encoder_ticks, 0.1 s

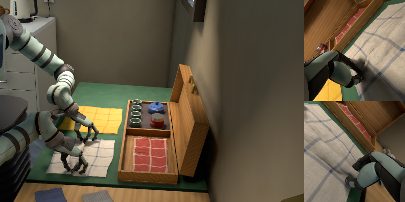R joints 27 49 -47 125 41 -96 97, 418 -181 792, 1 0 -100, 100 -3 1, 20, tips 13 25 103, 17 48 103, 3 68 104. L joints 48 28 -67 113 47 -111 117, 420 24 792, 1 0 -100, -100 2 -1, 16, tips 13 -28 103, 17 -42 103, 4 -71 105. Torso joints 238. Base. Camera 630 -1145 1483, 3 92 -40, 100 0 8
2359,2602,1511,3474,2516,951,3147,20,13,25,103,17,48,103,3,68,104,2599,2365,1284,3330,2578,780,3379,16,13,-28,103,17,-42,103,4,-71,105,238,0,0,2048

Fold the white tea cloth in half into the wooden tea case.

2356,2601,1509,3470,2514,955,3147,5,13,28,103,17,48,103,3,62,104,2597,2364,1284,3328,2582,783,3378,1,13,-29,103,17,-42,103,4,-64,105,237,0,0,2048
